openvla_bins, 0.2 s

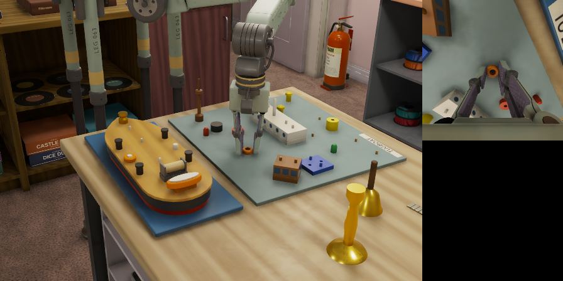R 84 10 1201, 0 89 46, -99 -7 14, 24. Base. Camera 587, 0 -89 -46

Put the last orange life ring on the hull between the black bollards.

128 124 126 128 128 128 31 128 128 128
